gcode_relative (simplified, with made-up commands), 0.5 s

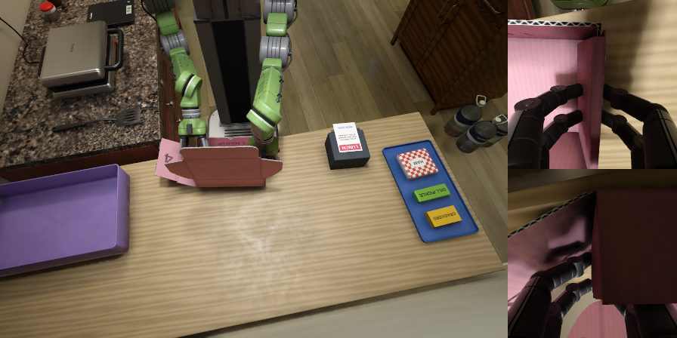R 537 -116 46, 74 -2 -67, 3 100 0, 0, tips 19 -5 146, 18 7 147, -18 6 145, -18 -6 146. L 546 116 42, 0 -3 -100, 3 100 -3, 16, tips 18 15 145, 18 -17 144, -18 -18 144, -18 14 144. Base. Camera 987 109 897, -43 -3 -90, 3 100 -4

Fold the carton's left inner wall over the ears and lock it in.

T2 G91 G1 X-0.3 Y0.8 Z0.0 A-11.0 B0.1 C0.3 S0.0
T2 M100 (thumb) 0.0 -3.4 -1.5
T2 M100 (index) 0.0 8.0 -4.1
T2 M100 (middle) 0.0 7.4 -4.4
T2 M100 (ring) 0.0 -4.9 -2.6
